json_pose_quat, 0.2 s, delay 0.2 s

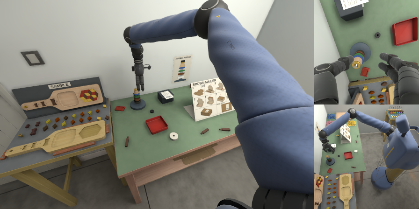R 954 -151 225, -1 0 -100, -98 20 1, 71, tips 0 -48 176, 15 46 178, -15 46 178. Base. Head -17 39. Camera 140 -31 700, 74 -23 -63, -30 -95 0
{"arm": {"position": [0.954, -0.151, 0.225], "rotation": [0.002, 0.631, -0.776, -0.002], "gripper": 0.071, "thumb": [0.000, -0.048, 0.176], "index": [0.015, 0.046, 0.178], "middle": [-0.015, 0.046, 0.178]}, "base": [0.000, 0.000, 0.000], "head": [-0.302, 0.679]}

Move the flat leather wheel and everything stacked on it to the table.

{"arm": {"position": [0.992, -0.120, 0.223], "rotation": [0.000, 0.520, -0.854, 0.001], "thumb": [0.000, -0.048, 0.177]}, "head": [-0.301, 0.678]}
